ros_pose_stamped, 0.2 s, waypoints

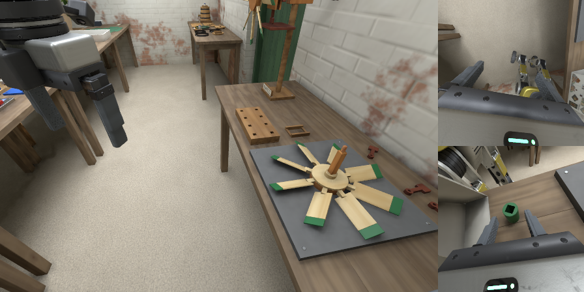R 304 -293 61, -35 71 -62, 90 45 0, 56. L 278 293 376, 0 0 -100, 0 -100 0, 110. Base. Camera 120 29 537, 73 26 -63, 34 -94 0
right_pose: {position: {x: 0.3040, y: -0.2931, z: 0.0608}, orientation: {x: -0.472, y: -0.765, z: -0.232, w: 0.372}}
right_gripper: {position: 0.0564}
left_pose: {position: {x: 0.2779, y: 0.2933, z: 0.3760}, orientation: {x: -1.000, y: 0.001, z: 0.000, w: 0.000}}
left_gripper: {position: 0.1100}
base: {forward: 0.0000, left: 0.0000, turn_left: 0.000}

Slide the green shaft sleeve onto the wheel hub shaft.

right_pose: {position: {x: 0.2961, y: -0.2760, z: 0.0457}, orientation: {x: -0.471, y: -0.766, z: -0.232, w: 0.371}}
left_pose: {position: {x: 0.2779, y: 0.2929, z: 0.3758}, orientation: {x: -1.000, y: 0.000, z: 0.000, w: 0.000}}
